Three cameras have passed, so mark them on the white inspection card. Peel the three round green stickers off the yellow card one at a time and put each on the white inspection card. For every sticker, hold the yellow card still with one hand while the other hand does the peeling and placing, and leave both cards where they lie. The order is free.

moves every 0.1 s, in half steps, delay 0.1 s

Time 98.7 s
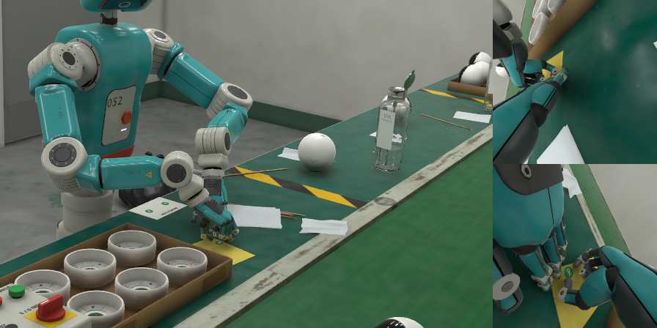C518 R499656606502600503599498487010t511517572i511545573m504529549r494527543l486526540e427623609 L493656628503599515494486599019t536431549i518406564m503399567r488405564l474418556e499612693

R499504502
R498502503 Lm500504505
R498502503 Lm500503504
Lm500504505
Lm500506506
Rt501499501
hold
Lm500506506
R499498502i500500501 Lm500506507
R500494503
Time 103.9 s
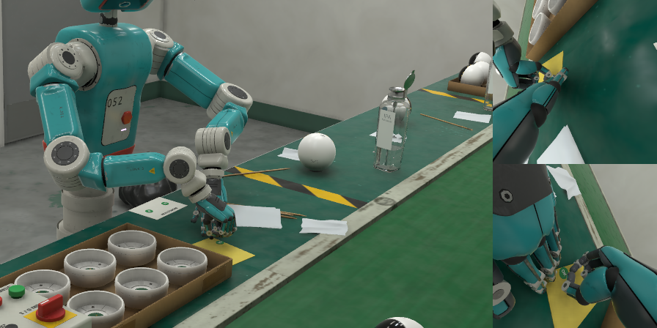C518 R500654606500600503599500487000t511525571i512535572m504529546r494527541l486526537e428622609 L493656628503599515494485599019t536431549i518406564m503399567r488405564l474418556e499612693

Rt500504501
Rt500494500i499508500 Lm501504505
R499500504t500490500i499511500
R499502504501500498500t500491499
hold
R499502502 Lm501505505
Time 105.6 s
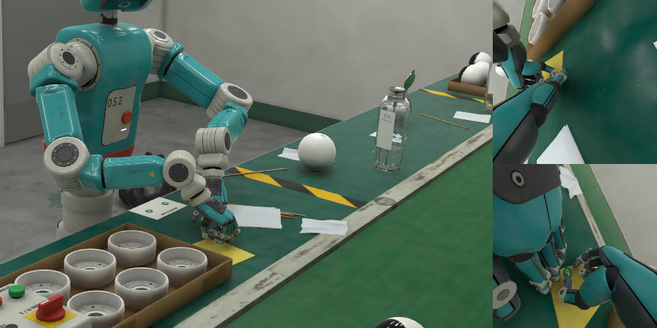C518 R500656607501600503599499486010t511517572i511545573m504529549r494526544l486525539e428623610 L493656628503599515494485599019t536431549i518406564m503398567r488405564l474418556e499612693

R499504502
R499502502
R498502503 Lm500505505
hold
Ri499501500 Lm500505506
hold
Rt500505501i500496501
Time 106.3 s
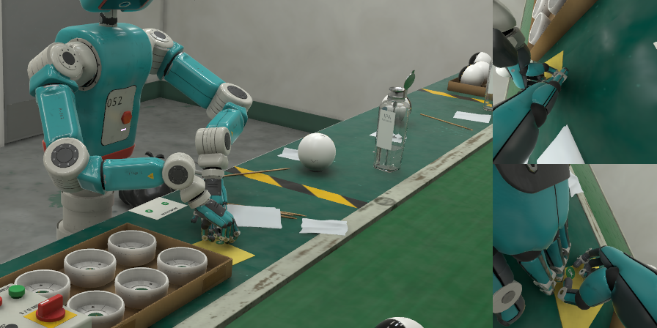C518 R500657607502600503599499486010t511517572i511545572m504529549r494526544l486525539e428624610 L493656628503599515494485599019t536431549i518406564m503399567r488405564l474418556e499612693

R499502502 Lm500504504
Lm500504505
Ri500495500
Rt500499500i500498500
R496502502t501500499i501497499r499500499
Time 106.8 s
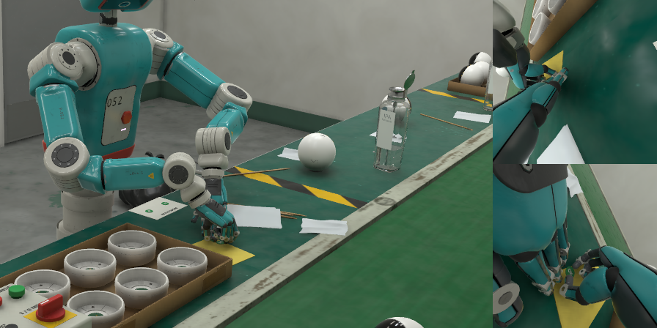C518 R500657607502600503599499486005t511521572i511542573m504529549r494526544l486525539e428624610 L493656628503599515494485599019t536431549i518406564m503398567r488405564l474418556e499612693

Rt501502498i501495498m500500498r500500498l500500498 Lm500505505
Rt501504498i501495498
R498500503m500500498r500500498
Rt500504499m500500498r500500498l500500498 Lm499504504
Rm500500498 Lm499505504
hold
Rm500500498r500500498l500501499
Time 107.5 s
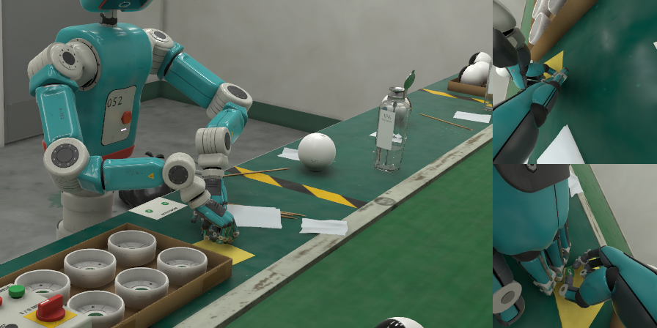C518 R500657607502600503599499486005t511520572i512542572m504529545r494526540l486526536e428624610 L493656628503599515494485599019t536431549i518406564m503399567r488405564l474418556e499612693

R499498502 Lm500504504
R498492503 Lm500503504
R498486503t500503499i500496499r500501500
R499484502i500497499
R499486502t500503499m500500501 Lm500505506
R499490502
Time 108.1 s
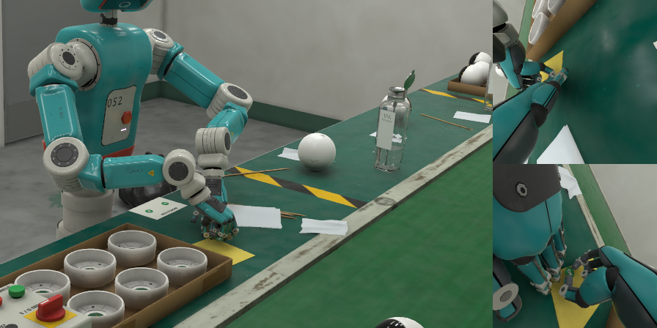C518 R500655607501600503599499486005t511520572i511541573m504529544r494527539l486527535e428623609 L493656628503599515494485599019t536431549i518406564m503398567r488405564l474418556e499612693

Rl500500501
hold
Lm500506505
hold
R494498501500498500500 Lm500505505
R492496501 Lm500506505
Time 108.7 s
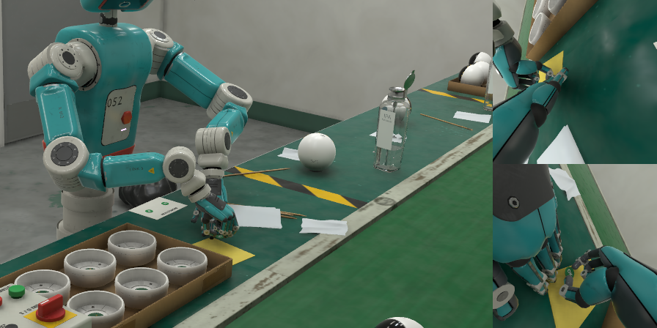C518 R500654607502600503599499486005t511520572i511541573m504529545r494527539l486527536e428623609 L493656628503599515494486599019t536431549i518406564m503399567r488405564l474418556e499612693

R489496502 Lm500505505
R486498502500498500500 Lm500506506
R483498500500496500500 Lm500504505
R480498501500496500500
R477498501498494499500 Lm500506506
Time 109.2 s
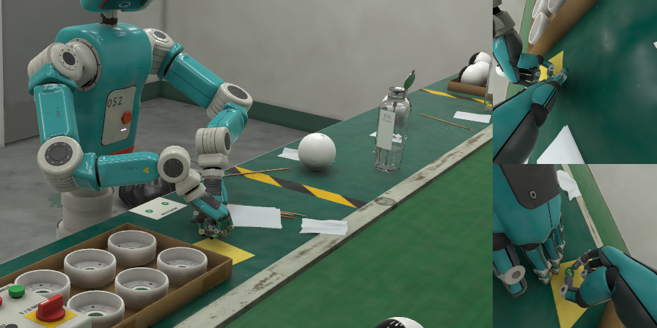C518 R497654606501600503599499488005t511520572i511541573m504529545r494527539l486527536e425623608 L493656628503599515494485599019t536431549i518406564m503399567r488405564l474418556e499612693

R472498502500492500500 Lm500505506
R466498500500492500500
R462496503500490500500
R457496506500488500500 Lm500508507
R453498511500486500500 Lm500508507
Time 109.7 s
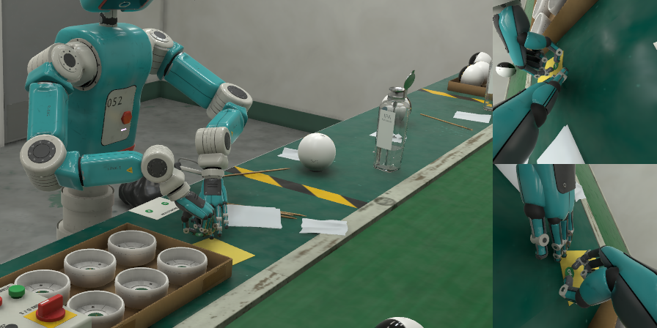C518 R489653606502600503600499495005t511520572i512541573m504529545r494527539l486527536e417622606 L493656628503599515494486599019t536431549i518406564m503399568r488405564l474418556e499612693

R450498516500484500500i500498500r500500501 Lm500505504
R454498521500484500500t500503501i500497501m500500504r500499504l500499503
R473500515500490500500i500497501
Rt500503501i500496501 Lm500506505
Rt500504500i501496500
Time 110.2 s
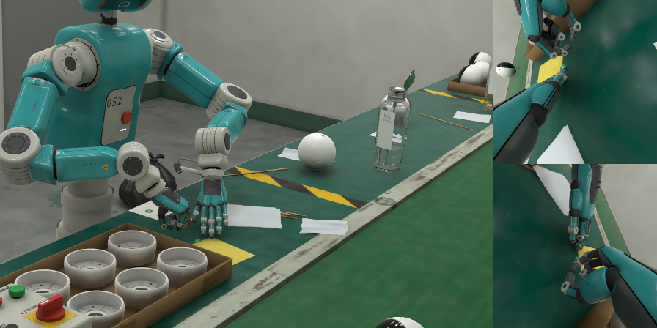C518 R478653609502600503600498508000t511525572i512537573m504528547r494526542l486526538e407619604 L493656628503599515494485599019t536431549i518406564m503399567r488405564l474418556e499612693

Rt500497500i500501500m500500501 Lm500505505
R503498502500504500500t500491500i499510500 L498500503
R510498500500508500500
R521498498500514500500i499508500
R529500496500522500500 L499502504m501505505
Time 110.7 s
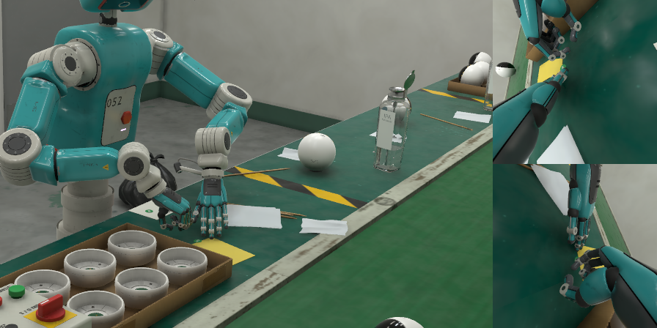C518 R479653609501600504600498505006t511520572i512542573m504528549r494526543l486526539e408619604 L493656628503599515494485599019t536431549i518406564m502399567r488405564l474418556e499612693

R533502494500526500500
R533502494500524500500
R527502497499520502500
R518502498499514502500
R509502501500508500500 Lm501504506
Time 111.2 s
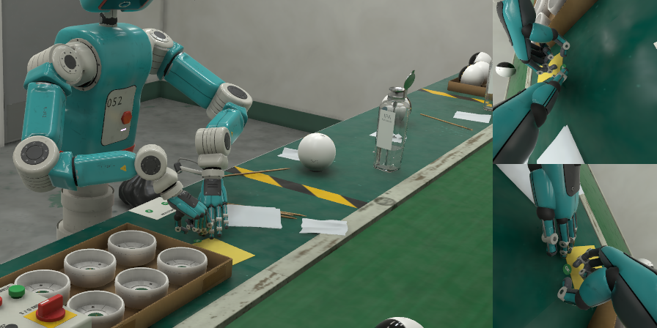C518 R488654607502600503599499485010t511517572i511545573m504528549r494526543l486526539e416623607 L493656628503599515494485599019t536431549i518406564m503399567r488405564l474418556e499612693

R502500501
hold
Lm501507507
Lm501504505
R502504501 Lm501507507
R506508499 Lm501504504
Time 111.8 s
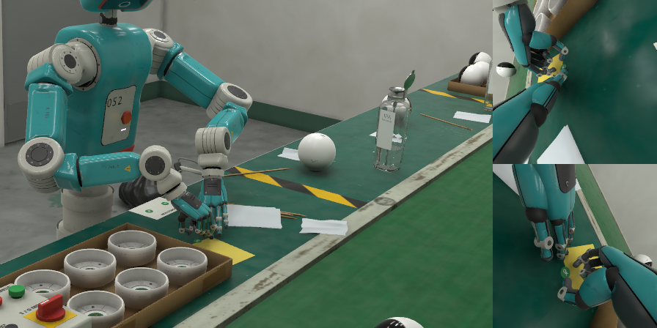C518 R489654607502600503598499481010t511517572i511545573m504528549r494526543l486526539e417624607 L493656628503599514494486599019t536431549i518406564m503399568r488405564l474418556e499612693

R504510501498500499500 Lm501503503
R502510501 L499502504
R500506503
R500504503 Lm500503502
L498502503m500503502
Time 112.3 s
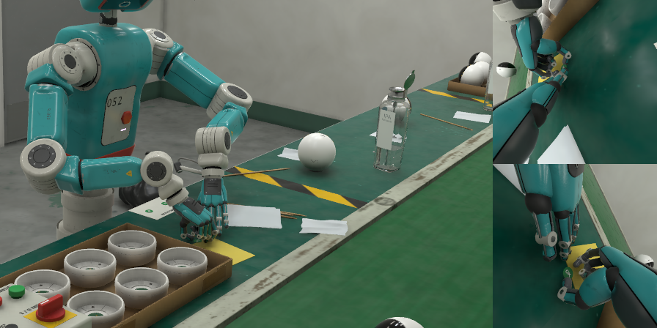C518 R490657606502600503598499481010t511517572i511545573m504528549r494526543l486526539e418625608 L493656628503599514494486599019t536431549i518406564m503400569r488405564l474418556e499612693

R498500503 Lm500503502
Lm500503501
hold
L499500504m501503501
R496500502
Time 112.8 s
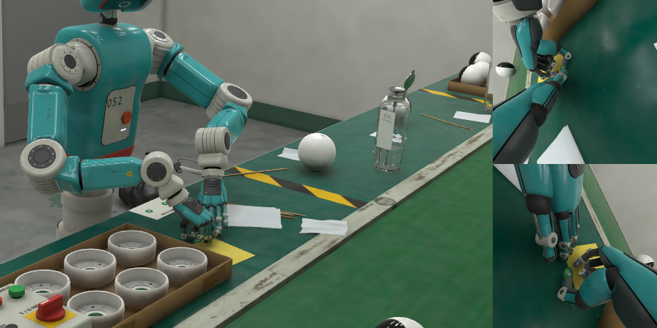C518 R490657606502600503598498481010t511517572i511545573m504528549r494526543l486526539e418625608 L493656628503599515494485599019t536431549i518406564m503399567r488405564l474418556e499612693

R492500504 L499500504
R489500505i499500501 L498502503m501500500
R488500504 Lm500502503
R487502505 Lm500500501
R485502504 Lm500504505
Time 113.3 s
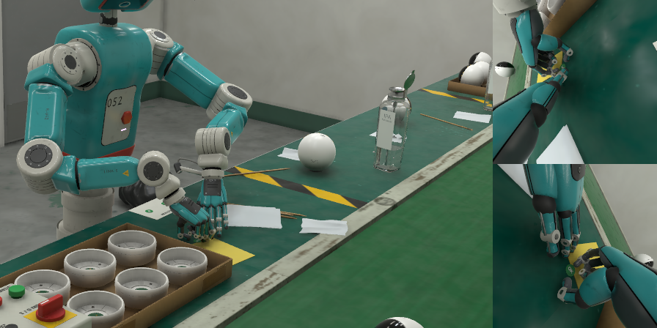C518 R488657607502600503598498481010t511517572i511546573m504528549r494526543l486526539e416624608 L493656628503599515494485599019t536431549i518406564m503399566r488405564l474418556e499612693

R484502506
R485502504 L499502502
R485502504i500499500 Lm500503503
R482502505
R485502504
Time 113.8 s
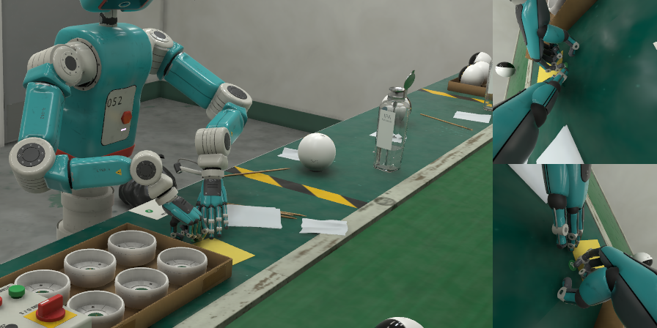C518 R485657608502600503598498481010t511517572i511546573m504528549r494526543l486526539e413624607 L493656628503599515494485599019t536431549i518406564m503399566r488405564l474418556e499612693

R488502504 Lm500502503
hold
R496500502t500498500 Lm501503504
L499500502m501505505
Lm501505506
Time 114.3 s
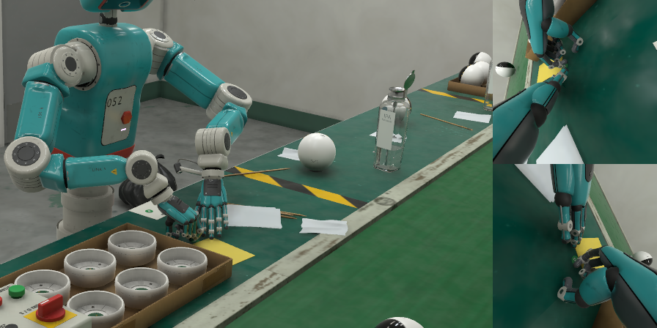C518 R483657608502600503598498481010t511517572i511545573m504528549r494526543l486526539e411624607 L493656628503599515494485599019t536431549i518406564m503398566r488405564l474418556e499612693

Lm500505506
L500496503
Rt500501500 L503490502503502500500
Ri500499501 L514488500503504500500
L524486497500506500500m499502502
R499494502500494500500 L533488491500510500500
